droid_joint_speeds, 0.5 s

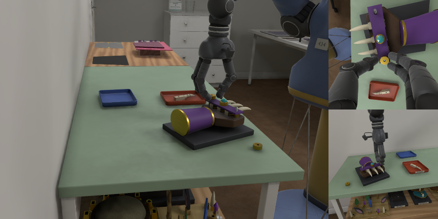R joints 141 6 -144 110 -33 35 -160, 715 -22 922, 0 -1 -100, 97 -24 0, 24, tips 0 -24 177, 15 22 178, -15 23 178. Torso joints 513. Camera 1366 749 1225, -49 -80 -34, -86 51 3

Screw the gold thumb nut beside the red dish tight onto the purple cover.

[-0.04, 0.05, 0.08, -0.01, -0.11, -0.01, 0.07, 0.91, 0.000, 0.010, 0.000, 0.000, -0.009, 0.000, 0.000, -0.009, 0.000, 0.000]
